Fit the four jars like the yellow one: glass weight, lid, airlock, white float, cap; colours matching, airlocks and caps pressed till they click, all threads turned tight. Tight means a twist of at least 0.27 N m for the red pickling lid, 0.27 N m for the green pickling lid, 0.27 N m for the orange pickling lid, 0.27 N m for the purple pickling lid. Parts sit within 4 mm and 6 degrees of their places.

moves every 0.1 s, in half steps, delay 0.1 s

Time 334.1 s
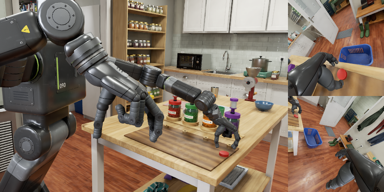C513 R492540353500600500600500501090t515494624i524600625m506600625r490541566l479539560e398519331 L593605490500600500400500499056t515489624i524418625m506418625r490459566l479460560e508537538

hold
hold
hold
L498510501
L498524501
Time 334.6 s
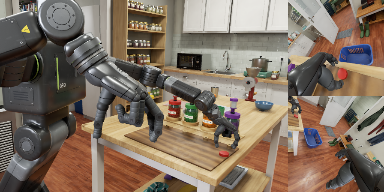C513 R492540353500600500600500501090t515494624i524600625m506600625r490541566l479539560e398519331 L593605490500600500400500499056t515489624i524418625m506418625r490459566l479460560e508537539

L498532501
L498530501
L498524501
L499514502e500502492
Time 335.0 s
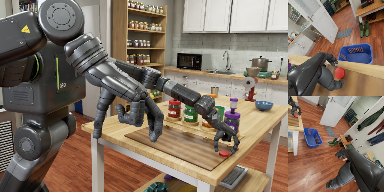C513 R492540353500600500600500501090t515494624i524600625m506600625r490541566l479539560e398519331 L593611490500600500400500499056t515489624i524418625m506418625r490459566l479460560e508540536

L499506502
hold
hold
hold
